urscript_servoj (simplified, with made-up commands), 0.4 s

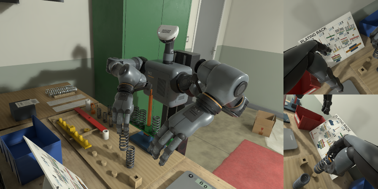R joints 102 7 -72 69 64 -54 48, 573 322 1109, 14 16 -98, 69 69 21, 29, tips 17 22 123, 25 67 125, 6 67 125, -13 41 58. L joints 36 88 -1 79 98 -85 6, 560 531 1173, 0 -26 -97, -100 1 0, 96, tips 17 13 122, 29 -106 123, 6 -107 125, -18 -107 121. Torso joints 619. Camera 898 807 1486, -59 -72 -38, -79 61 6
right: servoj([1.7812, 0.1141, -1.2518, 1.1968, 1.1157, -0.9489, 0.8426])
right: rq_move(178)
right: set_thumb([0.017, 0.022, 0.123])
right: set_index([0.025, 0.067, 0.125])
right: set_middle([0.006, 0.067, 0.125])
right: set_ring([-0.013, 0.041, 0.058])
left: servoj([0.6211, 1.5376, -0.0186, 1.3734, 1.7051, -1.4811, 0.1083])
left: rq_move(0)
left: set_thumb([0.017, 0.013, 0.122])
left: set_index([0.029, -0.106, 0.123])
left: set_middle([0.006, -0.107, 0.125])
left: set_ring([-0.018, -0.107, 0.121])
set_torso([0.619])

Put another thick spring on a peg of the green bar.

right: servoj([1.8355, 0.1997, -1.2037, 1.5027, 1.0703, -1.1055, 1.0702])
right: rq_move(218)
right: set_thumb([0.019, 0.039, 0.119])
right: set_index([0.024, 0.060, 0.123])
right: set_middle([0.006, 0.058, 0.122])
right: set_ring([-0.013, 0.042, 0.057])
left: servoj([0.6293, 1.5374, -0.0219, 1.3700, 1.7041, -1.4852, 0.1083])
set_torso([0.617])
